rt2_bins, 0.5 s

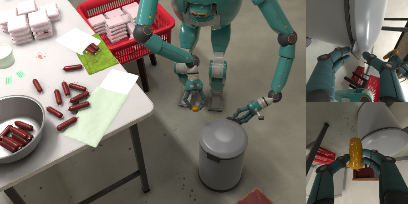R 490 35 466, 55 17 -82, -33 95 -3, 28, tips 0 -24 145, 12 19 146, -12 21 147. L 444 244 359, 44 -77 -46, 24 -39 89, 29, tips 0 22 146, 12 -24 148, -12 -24 148. Camera 1682 236 1848, -63 -23 -74, -25 96 -8

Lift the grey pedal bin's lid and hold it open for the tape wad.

0 128 128 128 128 128 128 229 128 128 128 128 128 128 128 128 128 128 128 128 128 128 128 255 128 119 125 128 144 122 128 141 123
